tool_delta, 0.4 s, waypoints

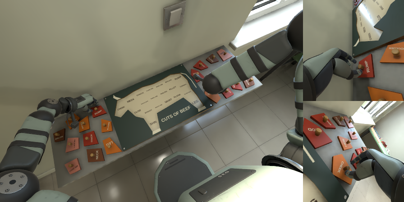R 275 609 326, 1 100 0, 81 0 59, 13, tips 12 21 104, 13 57 105, 5 37 62, -9 34 55. L -318 603 250, 0 100 0, -56 0 -83, 14, tips 12 -21 104, 13 -58 105, 5 -37 62, -8 -34 55. Base. Camera 649, -6 91 42, 100 6 0

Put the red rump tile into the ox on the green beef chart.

R500500500500500500499t501500499i500500500m500500500r500499500 L501498518500500500492t500495500i500508500m500500500r500500500 B500500500
